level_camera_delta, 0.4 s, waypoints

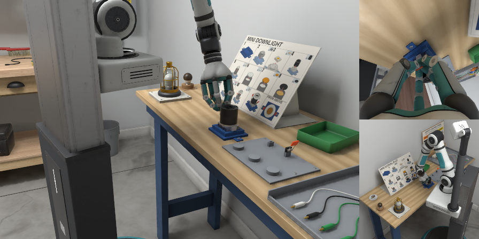R 140 332 990, 17 92 -35, 36 -39 -85, 1, tips 0 -5 144, 10 -5 145, 5 9 145, -6 9 145, -10 -5 145. Base. Camera 405, 0 36 93, 100 0 0

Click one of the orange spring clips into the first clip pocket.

R500501499500500502522t500521484i469511474m481473473r519474474l530512474 B500500500
